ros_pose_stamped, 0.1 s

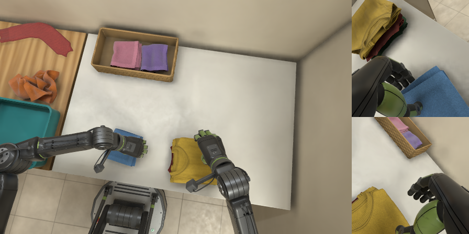R 480 -352 187, -4 6 -100, 91 40 -1, 60, tips 15 9 124, 21 84 125, 4 85 125, -12 85 122, -28 87 110. L 435 -79 36, 2 18 -98, 15 97 18, 36, tips 15 -21 124, 21 -72 125, 4 -72 125, -12 -73 122, -27 -75 109. Base. Camera 449 -267 897, 19 3 -98, 16 -99 0
right_pose: {position: {x: 0.4803, y: -0.3520, z: 0.1871}, orientation: {x: -0.546, y: -0.837, z: -0.017, w: 0.033}}
right_gripper: {position: 0.0604}
right_thumb: {thumb_x: 0.0153, thumb_y: 0.0092, thumb_z: 0.1241}
right_index: {index_x: 0.0208, index_y: 0.0845, index_z: 0.1252}
right_middle: {middle_x: 0.0039, middle_y: 0.0847, middle_z: 0.1253}
right_ring: {ring_x: -0.0123, ring_y: 0.0848, ring_z: 0.1219}
right_little: {little_x: -0.0278, little_y: 0.0869, little_z: 0.1096}
left_pose: {position: {x: 0.4354, y: -0.0794, z: 0.0357}, orientation: {x: 0.074, y: 0.993, z: 0.090, w: 0.004}}
left_gripper: {position: 0.0363}
left_thumb: {thumb_x: 0.0155, thumb_y: -0.0210, thumb_z: 0.1241}
left_index: {index_x: 0.0208, index_y: -0.0724, index_z: 0.1252}
left_middle: {middle_x: 0.0041, middle_y: -0.0722, middle_z: 0.1253}
left_ring: {ring_x: -0.0122, ring_y: -0.0727, ring_z: 0.1218}
left_little: {little_x: -0.0273, little_y: -0.0748, little_z: 0.1094}
base: {forward: 0.0000, left: 0.0000, turn_left: 0.000}

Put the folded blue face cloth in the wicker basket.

right_pose: {position: {x: 0.4803, y: -0.3517, z: 0.1871}, orientation: {x: -0.546, y: -0.837, z: -0.017, w: 0.033}}
right_gripper: {position: 0.0602}
right_thumb: {thumb_x: 0.0152, thumb_y: 0.0091, thumb_z: 0.1238}
right_index: {index_x: 0.0207, index_y: 0.0843, index_z: 0.1252}
right_middle: {middle_x: 0.0039, middle_y: 0.0847, middle_z: 0.1257}
right_ring: {ring_x: -0.0128, ring_y: 0.0841, ring_z: 0.1213}
right_little: {little_x: -0.0277, little_y: 0.0869, little_z: 0.1096}
left_pose: {position: {x: 0.4337, y: -0.0903, z: 0.0355}, orientation: {x: 0.075, y: 0.994, z: 0.077, w: 0.002}}
left_gripper: {position: 0.0361}
left_thumb: {thumb_x: 0.0154, thumb_y: -0.0211, thumb_z: 0.1241}
left_index: {index_x: 0.0207, index_y: -0.0729, index_z: 0.1256}
left_middle: {middle_x: 0.0041, middle_y: -0.0728, middle_z: 0.1254}
left_ring: {ring_x: -0.0121, ring_y: -0.0728, ring_z: 0.1218}
base: {forward: -0.0001, left: 0.0000, turn_left: 0.000}
